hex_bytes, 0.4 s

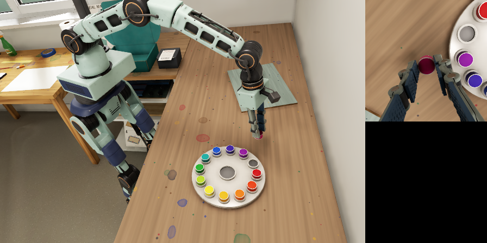R 160 650 624, 11 99 -9, -64 0 -76, 28. Base. Camera 745, -11 67 73, 99 17 0

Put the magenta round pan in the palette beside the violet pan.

924B9A8B67DE807873DD2800800800
